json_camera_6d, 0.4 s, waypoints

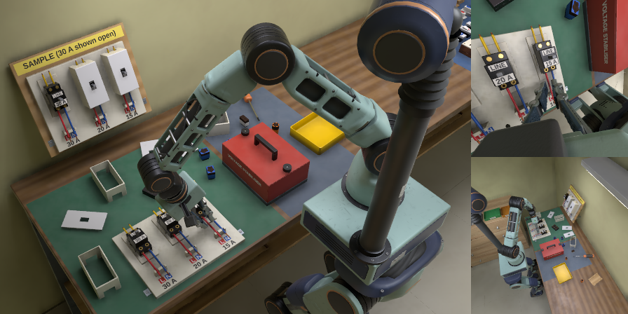R -80 161 1327, 32 45 83, 72 -69 10, 13. Base. Camera 1920, 1 -70 -71
{"arm": {"position": [-0.080, 0.161, 1.327], "rotation": [-0.619, -0.564, 0.547, 0.717, -0.690, 0.100], "gripper": 0.013}, "base": [0.000, 0.000, 0.000]}

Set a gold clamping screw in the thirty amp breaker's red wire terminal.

{"arm": {"position": [-0.105, 0.106, 1.294], "rotation": [-0.727, -0.493, 0.478, 0.640, -0.739, 0.210], "gripper": 0.013}, "base": [0.000, 0.000, 0.000]}
